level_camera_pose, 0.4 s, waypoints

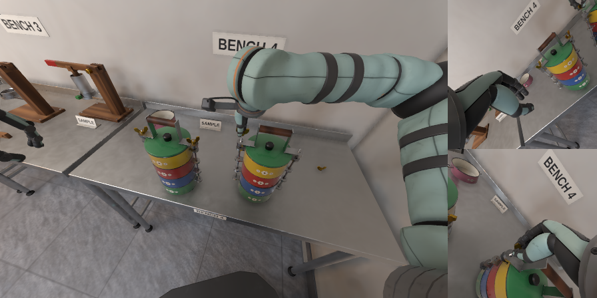R 54 258 324, -1 100 0, 15 0 99, 4, tips 14 31 104, 18 45 105, 4 50 105. L -349 203 187, 5 98 18, -23 18 -96, 18, tips 13 -24 104, 18 -54 105, 4 -54 105. Base. Camera 523, 2 71 70, 100 -3 0
R514564331499600500515500599004t500500500i500500500m500500500 L413551297505598518477518404018t500500500i500500500m500500500 B500500500

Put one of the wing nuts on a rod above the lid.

R514566331499600501521499598000t501510497i499494498m500495498
